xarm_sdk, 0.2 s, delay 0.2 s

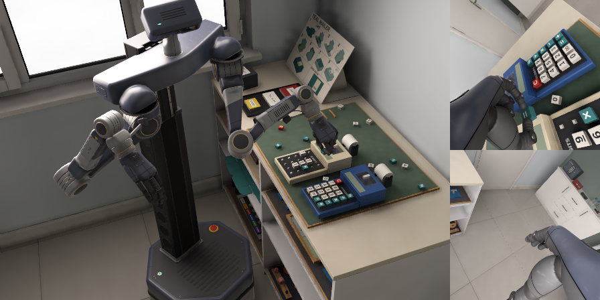R 276 -365 319, 0 0 -100, 100 1 0, 96, tips 15 -12 123, 21 106 124, 4 106 125, -13 107 122, -28 104 102. L 459 323 123, 8 20 -98, -94 33 -1, 8, tips 18 -30 107, 19 -61 109, 7 -45 63, -10 -42 56, -22 -41 51. Base. Camera 1314 -1035 1406, -56 55 -62, 73 68 -7
right.set_servo_cartesian([275.8, -365.1, 319.3, 179.7, 0.0, 90.4])
right.set_gripper_position(850)
right.move_thumb(14.9, -12.0, 123.1)
right.move_index(21.1, 105.7, 124.2)
right.move_middle(3.9, 106.3, 125.3)
right.move_ring(-12.5, 106.7, 121.6)
right.move_little(-28.1, 104.4, 102.2)
left.set_servo_cartesian([458.6, 323.3, 122.6, -179.4, 12.4, -109.2])
left.set_gripper_position(72)
left.move_thumb(18.2, -30.2, 107.1)
left.move_index(19.3, -61.4, 108.6)
left.move_middle(6.6, -45.3, 62.5)
left.move_ring(-10.2, -41.8, 56.4)
left.move_little(-21.8, -41.5, 51.1)
base.move(0.0, 0.0, 0.0)

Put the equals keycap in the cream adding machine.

right.set_servo_cartesian([275.9, -365.2, 319.5, 179.7, -0.1, 90.4])
left.set_servo_cartesian([383.9, 257.2, 90.2, -179.7, 12.1, -115.7])
left.set_gripper_position(0)
left.move_thumb(18.2, -38.6, 102.9)
left.move_index(20.3, -51.1, 103.3)
left.move_middle(6.6, -45.4, 62.5)
left.move_ring(-10.5, -41.9, 56.4)
left.move_little(-21.1, -40.7, 51.6)
base.move(0.0, -0.1, 0.0)
